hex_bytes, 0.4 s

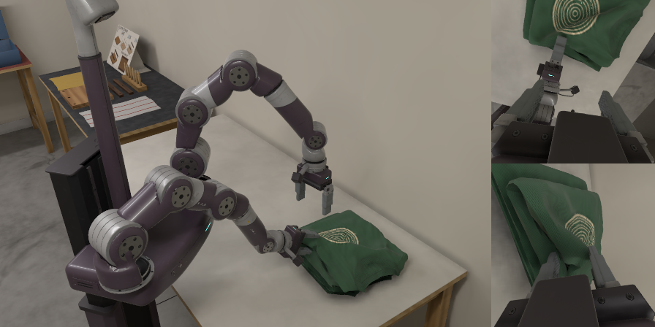R 152 1047 1267, 72 49 49, 42 -87 25, 51. L 151 838 1199, -1 100 0, 65 1 -76, 94. Base. Camera 1137, -3 50 87, 100 6 0

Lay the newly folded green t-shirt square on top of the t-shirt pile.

7FC82182D80080080074B80080080080080080000B800800800
